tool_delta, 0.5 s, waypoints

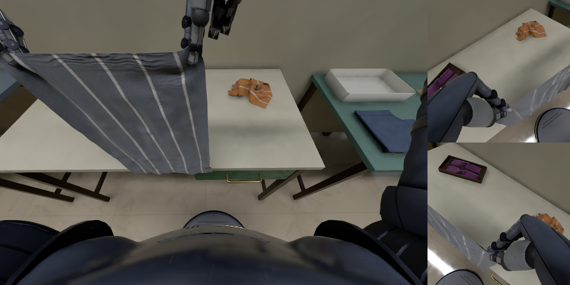R -32 113 235, -27 92 -29, -23 23 95, 0, tips 15 40 125, 25 46 124, 6 51 127, -10 43 56, -22 42 51. L -310 113 233, 28 92 -28, -20 -23 -95, 0, tips 14 -42 125, 24 -47 125, 7 -50 127, -10 -43 56, -22 -42 51. Base. Head 0 57. Camera 1403, 0 84 54, 100 0 0

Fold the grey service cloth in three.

R520483514508498499500t504532485i493488494m498483490r500500500l501499501 L484526504493498499501t504469485i495512494m497516490r500500500l501501500 B500500500
